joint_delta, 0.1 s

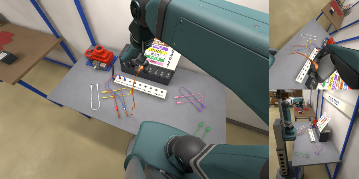R joints -54 -14 109 71 -30, 257 268 499, 6 -43 -90, 15 90 -42, 2, tips 19 34 107, 18 57 107, 7 45 62. Torso joints 747. Base. Head 21 61. Camera 1 196 840, 45 17 -88, 35 -94 0

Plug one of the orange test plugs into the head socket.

R500500500500500498t501507497i501492495m500500500 B500500500
